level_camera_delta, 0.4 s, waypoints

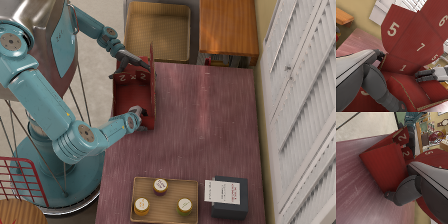R 2 1433 971, 48 88 7, -4 -5 100, 5, tips 15 37 123, 22 57 124, 4 58 123. L -50 1408 1164, 3 26 -96, -100 0 -4, 96, tips 16 37 106, 21 -130 107, 4 -130 108. Base. Camera 2224, 5 81 59, 100 -6 0

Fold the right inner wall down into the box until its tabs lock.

R498499506501500500495t501498500i500503500m500503500 L501500497500499499500t498499501i500501500m500501500
